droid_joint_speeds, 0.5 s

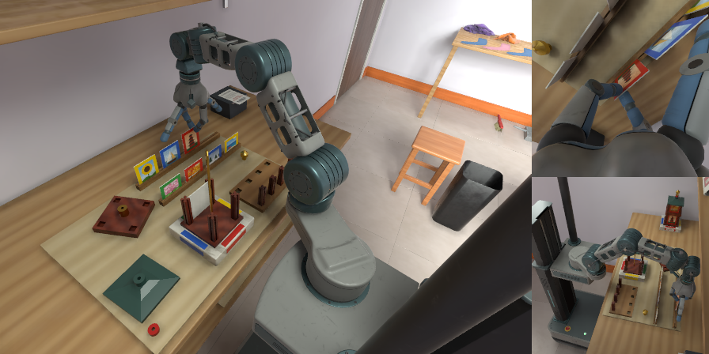R joints 33 -24 39 66 -7 76 -5, 673 -142 110, 0 3 -100, 100 6 0, 0, tips 0 -8 157, 126 0 136, 0 9 157, -124 0 137. Torso joints 575. Base. Camera 31 381 655, 40 -61 -68, -80 -60 8

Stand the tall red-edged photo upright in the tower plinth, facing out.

[0.07, -0.22, -0.35, 0.39, 0.17, -0.05, -0.02, 1.00, 0.000, 0.000, 0.000, 0.000, 0.000, 0.000, 0.000, 0.000, 0.000, 0.000, 0.000, 0.000, 0.000, 0.000, 0.000, 0.000]
